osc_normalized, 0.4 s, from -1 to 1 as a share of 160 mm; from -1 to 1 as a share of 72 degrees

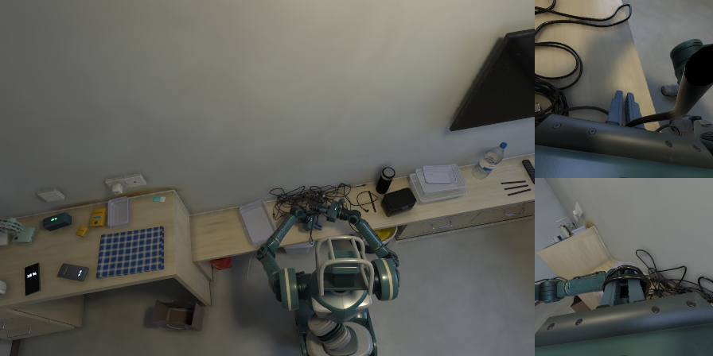R 499 14 243, 44 89 -10, 88 -45 -15, 14. L 465 -13 23, -20 -64 -74, -95 30 0, 7. Base. Camera -318 226 1998, 51 2 -86, -8 -99 -7

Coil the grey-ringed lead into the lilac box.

[0.513, -0.435, -0.300, -0.267, -0.064, -0.322, 1.00, -0.012, 0.001, 0.001, 0.010, 0.002, 0.189, 0.85, 0.000, 0.000, 0.000]
